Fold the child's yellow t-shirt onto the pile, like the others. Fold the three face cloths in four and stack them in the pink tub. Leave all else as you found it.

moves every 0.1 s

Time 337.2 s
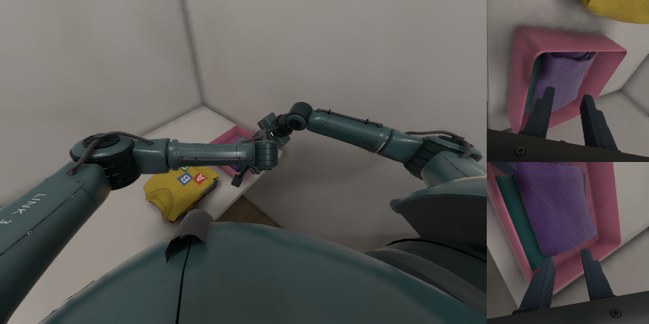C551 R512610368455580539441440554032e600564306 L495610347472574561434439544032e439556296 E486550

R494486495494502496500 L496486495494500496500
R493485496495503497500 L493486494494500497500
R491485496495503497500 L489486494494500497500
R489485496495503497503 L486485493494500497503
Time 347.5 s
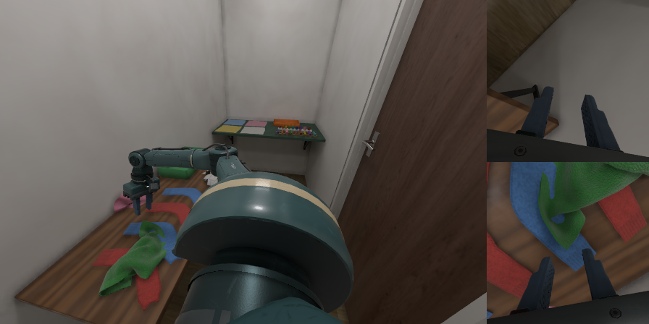C529 R402620364484597482459476412035e484560358 L392600246458591503417463457035e407556171 E420529

R503514503491504498500
R502513501491504499500
R501513500491503499500
R500513500495502499500
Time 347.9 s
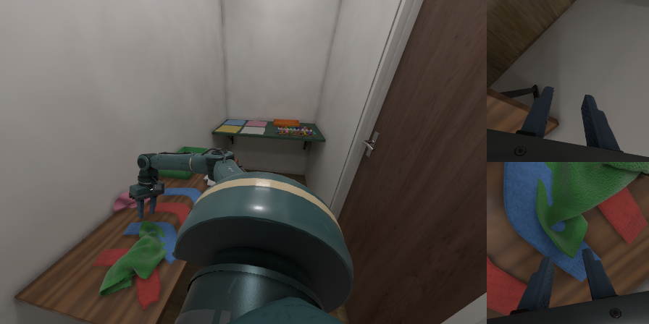C529 R403626365484594470454466418035e482563356 L392600246458591503418463457035e407556171 E420529

R500513499
R500514498500500500500
R499513499
R498512498
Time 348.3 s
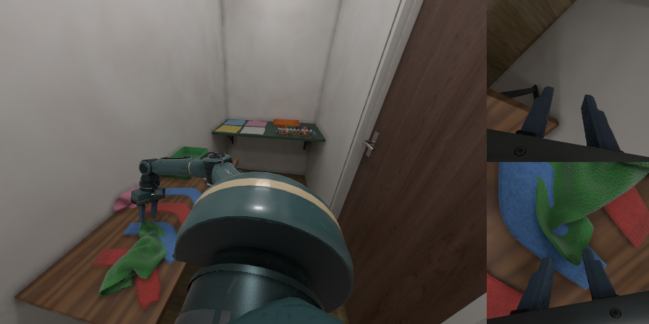C529 R403631364484594469454466418035e481565355 L392600246458591503417463457035e407556171 E420529

R498512497
R498512496
R497512495e496501498
R497511493
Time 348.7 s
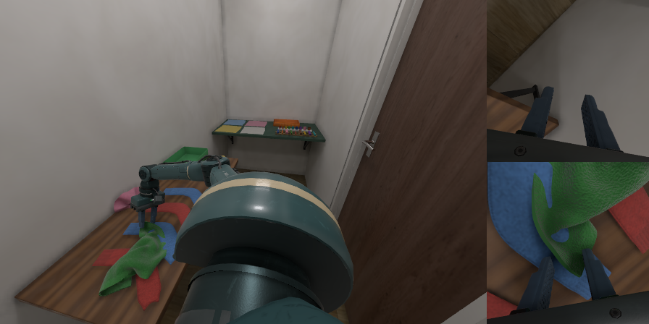C529 R402637362485594470454466418035e479567354 L392600246458591503418463457035e407556171 E420529

R496509493
R498506495
hold
R500500500
hold
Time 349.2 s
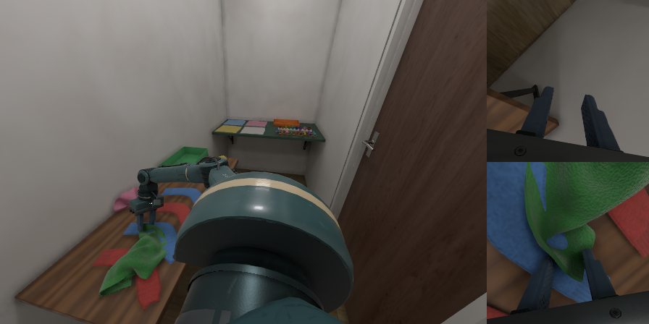C529 R401639360484594470454466418035e478568354 L392600246458591503417463457035e407556171 E420529

R500500500500500500492
R499501500
R499502500500500500487
R498503500
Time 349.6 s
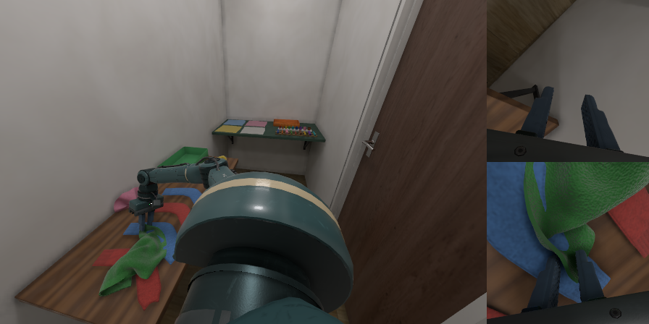C529 R401639360484594470454466418020e478568354 L392600246458591503417463457035e407556171 E420529

R498503500500500500492
R498503500
R499502500
R499501500
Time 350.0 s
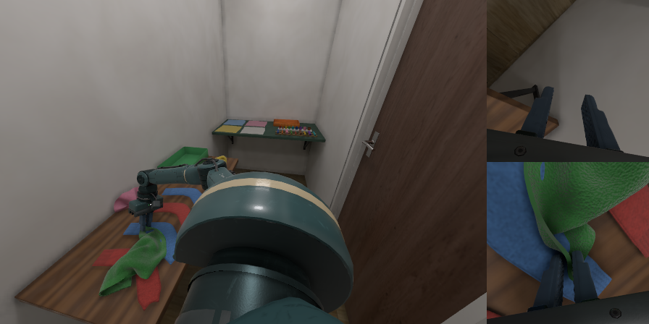C529 R400640360484594470454466418012e477569353 L392600246458591503417463457035e407556171 E420529

hold
R500500500500500500494
R500500500500500500494
hold
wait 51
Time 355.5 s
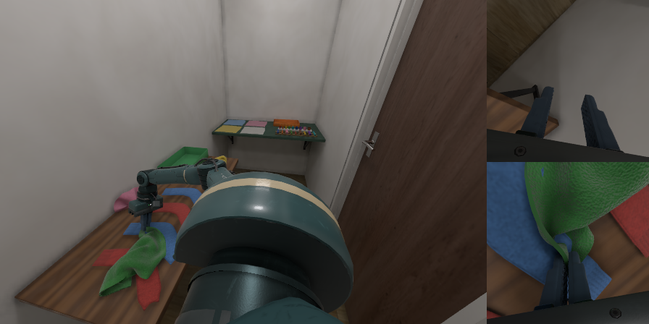C529 R400640360484594470454466418004e477569353 L392600246458591503417463457035e407556171 E420529

R500495499501501499500
R501489499502502499500
R501484499502503499500
R502484498502503499500
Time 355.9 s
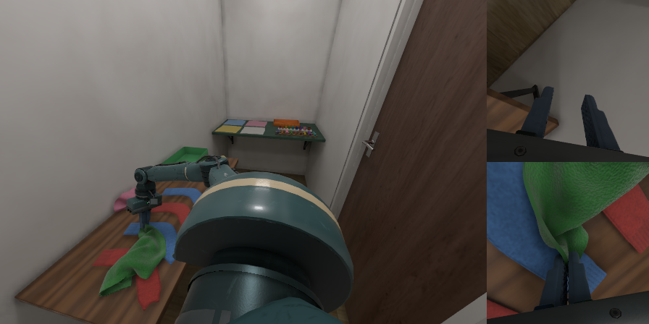C529 R400636360485595472451468419004e478567354 L392600246458591503417463457035e407556171 E420529

R502483496502502499500
R502483496502502499500
R502483495502503499500
R503482494502504499500
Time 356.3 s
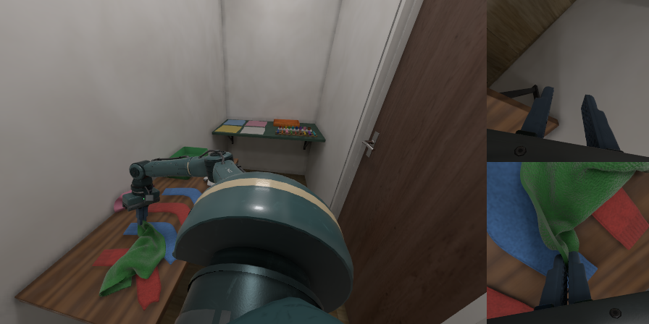C529 R401629358485596476447472420004e481563356 L392600246458591503417463457035e407556171 E420529

R504481492502504500500
R505480491503504500500
R506480489503504499500
R506479487503505499500
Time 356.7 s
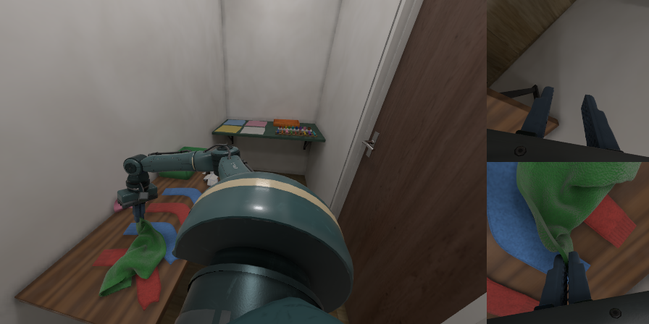C529 R403620354484597481442476422004e486560358 L392600246458591503417463457035e407556171 E420529

R506478486502505500500
R507479486502504500500
R505487491
hold
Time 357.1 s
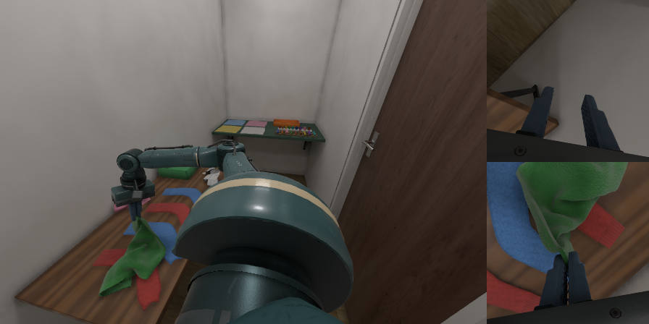C529 R406613349483597485438478424004e490557360 L392600246458591503418463457035e407556171 E420529

hold
hold
R500500500
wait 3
R504485492501499501500 L500499490502500499500
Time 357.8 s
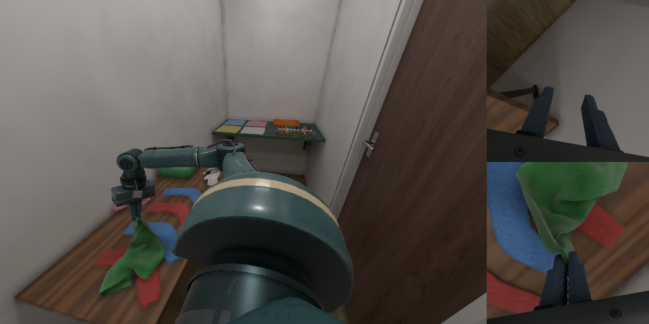C529 R406613349483597485438478424004e490557360 L392600246458591503417463457035e407556171 E420529

R508470484502497502500 L500499481504501499503
R510463480503496503500 L501499476506501499500
R509464481502496503500 L501499476506501498500
R507465482501496503500 L500499477505501498500
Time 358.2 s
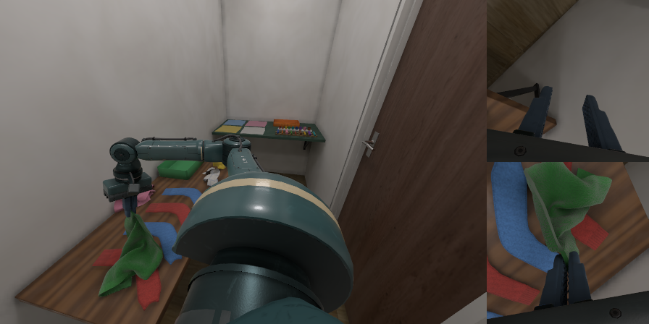C529 R409599342480597487443478421004e494553361 L393600238460591510416468456038e409558158 E420529

R506464482501496503500 L500498477505501498500
R506464482502496503500 L501498477505501498500
R505465483502496503500e499490501 L500498477505501498500
R503464485503495504500 L500499477505501498500
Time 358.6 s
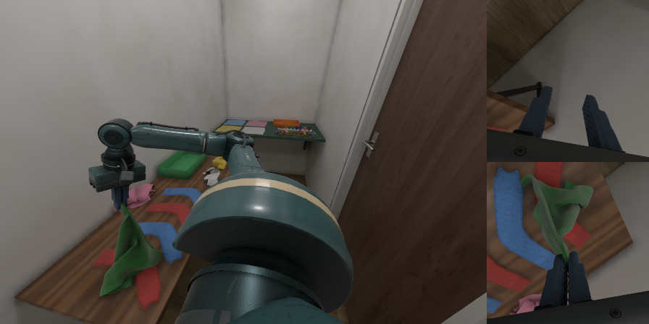C529 R412584335476596489449477417004e495550361 L393599228462591518415473455038e413559144 E420529

R502462486503494505500 L501499477505501498500
R502462486503493506500 L501498477505501499500
R501461486504492506500 L500498477505501499500
R501461487504492506500 L500499477505501498500
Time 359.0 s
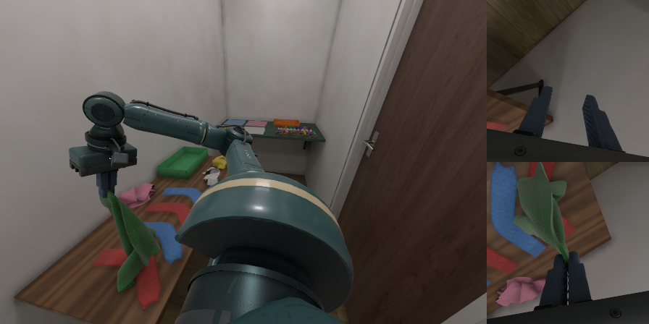C529 R412567329469595491459478411004e493546361 L393598218464590525414479454038e420560130 E420529

R501461487504493506500 L500499476505501498500
R500463487504493506500 L501498476506501498500
R499465486504493506500 L501498477506501498500
R498470484503493505500 L500499477505501498500
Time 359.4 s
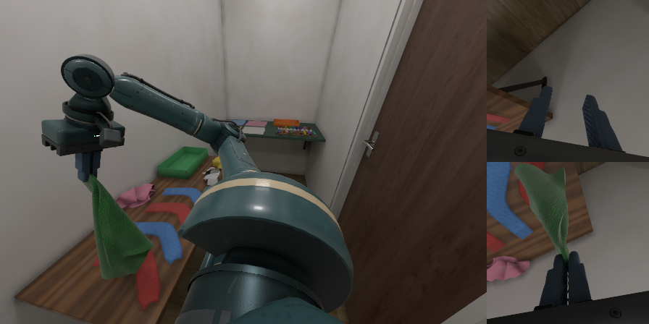C529 R412553324462592493470480407004e487543360 L394597209467589532413484454038e430559117 E420529

R497475483503493505500 L500499477505501498500
R495477479504492506500 L501498477505501498500
R493479476504492507500e483491494 L501498477505501498500
R490481472504492507500e480489492 L500498477505501499500
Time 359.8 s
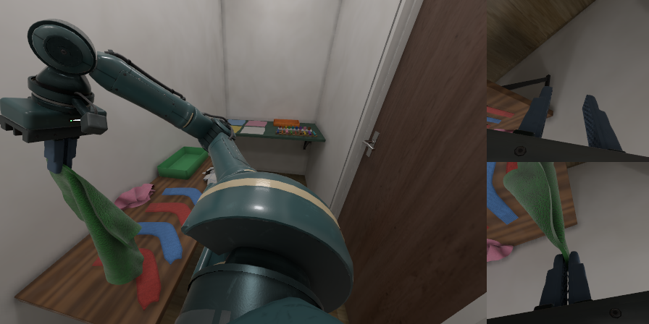C529 R410541315454589493483484403004e480540357 L394596198470587540411491455038e441556108 E420529

R488482469504492506500e477488490 L500499476505501499503
R487483465504492506500 L501499477505501498500
R485484464504493507500 L500498477506501498500
R484486463504493507500 L500498477506501498500
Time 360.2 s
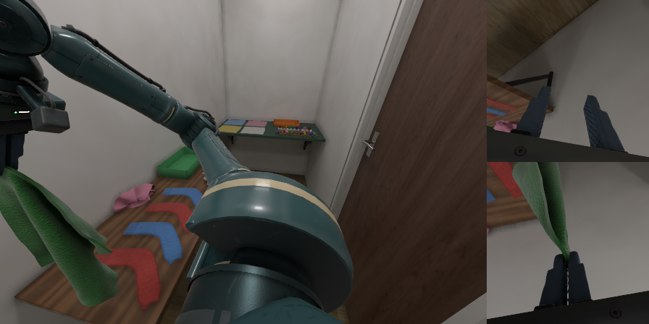C529 R405534300447584493496489401004e469534352 L394595188473584548411496455041e453552101 E420529

R485488462504492507500 L501498478505501498500
R486492464504492506500 L501499486
R486494465504492506500 L500499495
R486496467503494506500
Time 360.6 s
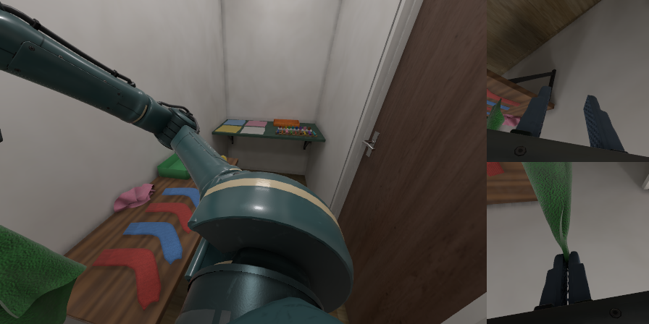C529 R399530285440579491508495400004e458531344 L394595182475582552410500456041e459550098 E420529

R488498468503495505500
R489499468503495504500
R489499469502495504500
R488500469502495504500
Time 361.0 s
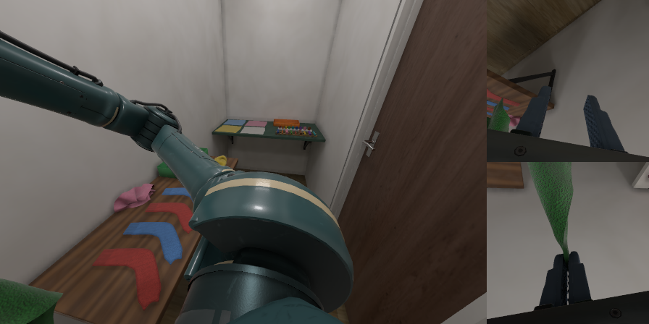C529 R394529271436576490515500401004e450528336 L394595182475582551410500456041e459550098 E420529

R488499469502495504500
R489499470503495505500
R490499470503495505500
R489499470502495504500e489492481
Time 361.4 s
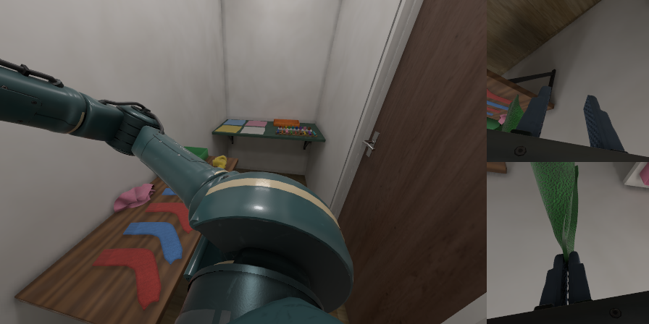C529 R389529258432572488522505403004e444526328 L394595182475582551410500456041e459550098 E420529

R489499471502495504500
R490499470503495504500
R490499470503495504500
R490499471502495504500
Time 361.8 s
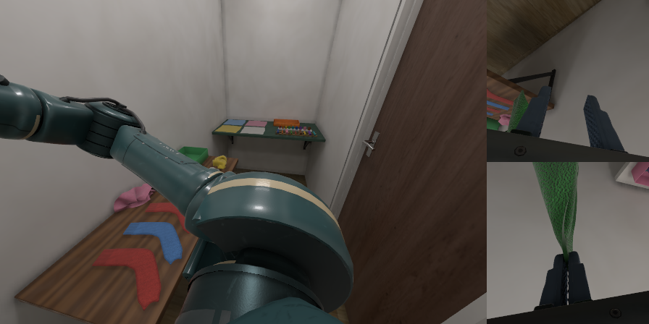C529 R385529247429569486528509404004e439524319 L394595182475582551410500456041e459550098 E420529

R489499472502495505500
R490499472502495505500
R491499473502496504500
R494500483502497502500
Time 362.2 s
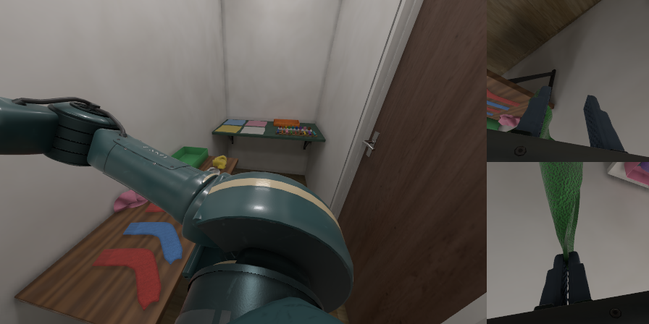C529 R380529233426565483534515407004e435522310 L394595182475582551410500456041e459550098 E420529

R498500495501499501500
hold
hold
hold
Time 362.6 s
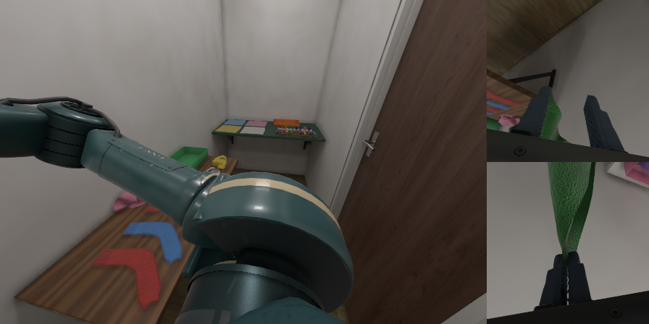C529 R380529232425564483535516408004e435522309 L394595182475582551410500456041e459550098 E420529

hold
hold
E501501
E514505
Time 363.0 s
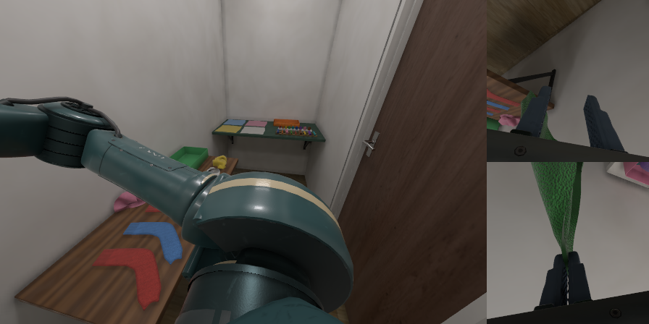C529 R380529232425564483535516408004e435522309 L394595182475582551410500456041e459550098 E420529

E539513
E573524
E606534
E631543
